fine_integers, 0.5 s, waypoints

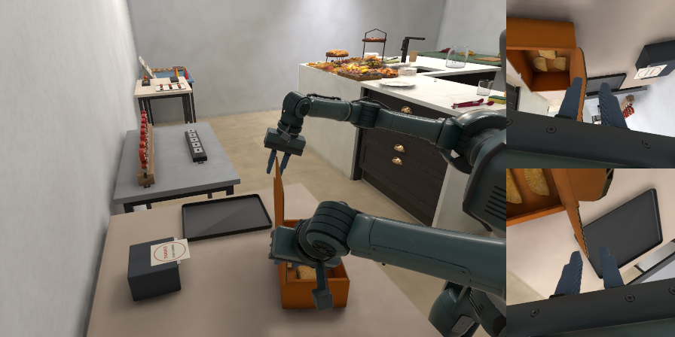R 613 -184 236, 29 2 -96, 95 10 29, 25. L 575 190 226, 29 -55 -78, 96 11 27, 24. Base. Camera 581 669 657, 10 -89 -44, -99 -10 -3
61336,-18364,23582,19519,21753,3130,2465,57461,19041,22617,17374,17873,-2703,2447,0,0,0

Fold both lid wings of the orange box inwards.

61565,-18407,19043,20784,23389,76,2465,57599,16775,18816,17555,19610,-5509,2447,3,-17,1
